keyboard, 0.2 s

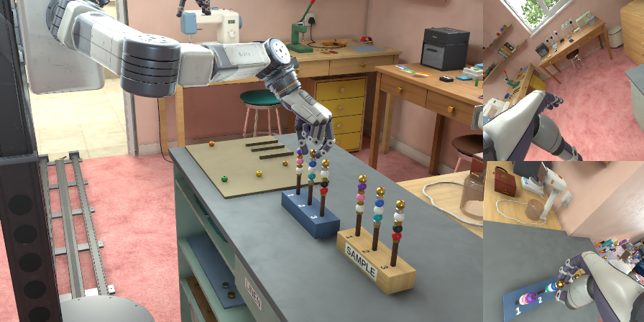R 158 416 1108, -1 100 0, 90 0 -43, 17, tips 14 31 125, 24 62 125, 6 63 125, -10 42 59, -22 41 53. L -164 206 1893, 0 100 0, -79 0 -61, 96, tips 15 12 123, 21 -106 124, 4 -106 125, -13 -107 122, -28 -104 102. Base. Camera 591, 0 37 93, 100 0 0

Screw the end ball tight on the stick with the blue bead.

R> a1 q20 ring 0 -1 2 little 0 -1 2
